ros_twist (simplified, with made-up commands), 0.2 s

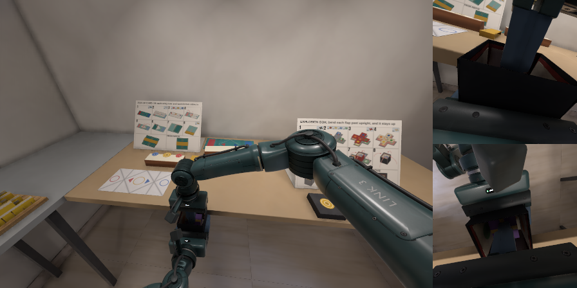R 424 59 805, -2 -1 -100, 17 99 -1, 0. L 455 49 765, 97 -17 -17, -16 -99 3, 84. Base. Camera 119 -6 1279, 86 -6 -50, -6 -100 0

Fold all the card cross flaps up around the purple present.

right_twist: {linear: {x: 0.003, y: 0.004, z: 0.050}, angular: {x: 0.00, y: 0.00, z: 0.00}}
right_gripper: {position: 0.002}
left_twist: {linear: {x: -0.001, y: 0.000, z: -0.002}, angular: {x: 0.00, y: 0.00, z: 0.00}}
left_gripper: {position: 0.076}
cmd_vel: {linear: {x: 0.000, y: 0.000}, angular: {z: 0.00}}
